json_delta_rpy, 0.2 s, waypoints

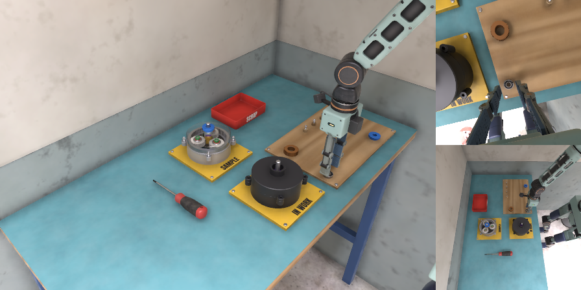R 425 -64 912, 0 0 -100, 1 -100 0, 40. Base. Camera 83 720 1583, 56 -57 -60, -72 -70 -1

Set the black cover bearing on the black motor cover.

{"arm": {"position": {"x": 0.7, "y": -0.7, "z": -6.0}}}
